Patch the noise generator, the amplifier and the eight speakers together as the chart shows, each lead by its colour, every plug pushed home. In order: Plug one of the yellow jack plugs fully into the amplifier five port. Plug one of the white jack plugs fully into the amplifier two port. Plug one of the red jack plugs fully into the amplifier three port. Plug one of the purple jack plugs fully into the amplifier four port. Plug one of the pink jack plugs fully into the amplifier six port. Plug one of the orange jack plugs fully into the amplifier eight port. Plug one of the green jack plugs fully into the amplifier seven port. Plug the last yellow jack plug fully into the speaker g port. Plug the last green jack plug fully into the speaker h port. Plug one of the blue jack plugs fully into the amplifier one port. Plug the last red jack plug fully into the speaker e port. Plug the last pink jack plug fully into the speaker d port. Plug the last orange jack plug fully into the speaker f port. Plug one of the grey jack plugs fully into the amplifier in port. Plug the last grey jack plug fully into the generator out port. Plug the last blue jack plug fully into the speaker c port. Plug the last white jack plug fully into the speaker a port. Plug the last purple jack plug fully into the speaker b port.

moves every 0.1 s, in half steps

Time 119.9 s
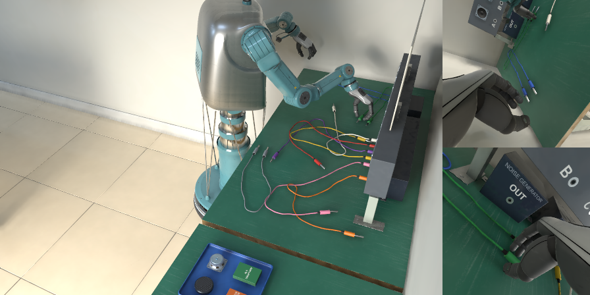C538 R651775649500600492578496438023t514527624i521566625m504565625e571731626 L601745749519594529416500555025t515473624i521434625m504433625e515727782

Ri500495500m500495500
Rt501504500i500495500m500496500
Rt501504500i500495500m500496500
Rt501505500i500495500m500495500
Rt501505500i500495500m500496500
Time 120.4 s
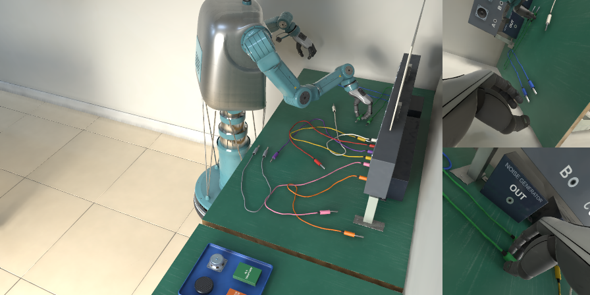C538 R651775649500600493578496438013t515530625i521558625m504557625e571731626 L601745749519594529416500555025t515473624i521434625m504433625e515727782

Rt501506500i500495500m500495500
Rt501505499i500498499m500499500
Rt501512496i500494497m500498498
Rt502519493i499491495m501496497
Rt502520493i499489496m501495497
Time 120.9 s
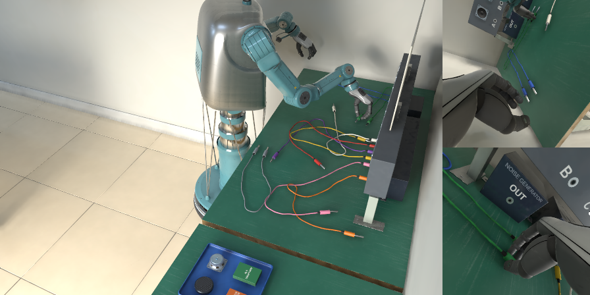C538 R651775649500600493578496438009t515532624i521556625m504556625e571731626 L601745749519594529416500555025t515473624i521434625m504433625e515727782

R501494498i499489496m500494498
R501474498
R501450498
R498432499m501494497
R487430484500492500500
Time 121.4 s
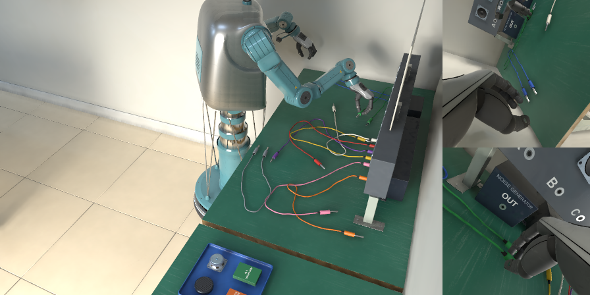C538 R651768649500600492578495438008t515533624i521556625m504555625e572730626 L601745749519594529416500555025t515473624i521434625m504433625e515727782

R464442454500476500500e476522433
R441462429500460500500
R427480415500452500500
R424492412499450502500
R422496411499450502500
